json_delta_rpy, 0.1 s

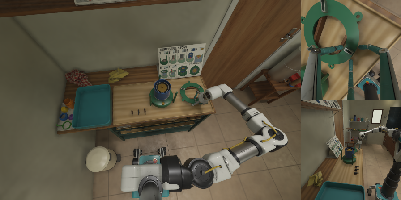R 540 -419 38, 25 3 -97, -96 -10 -25, 60, tips 0 -36 199, 31 18 199, -32 18 200. Base. Camera 77 -13 1044, 44 -1 -90, -3 -100 -1

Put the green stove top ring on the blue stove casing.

{"arm": {"grip": 0.29, "thumb": {"thumb_x": 0.0, "thumb_y": 1.2, "thumb_z": 0.0}, "index": {"index_x": -0.7, "index_y": -1.4, "index_z": 0.0}}}
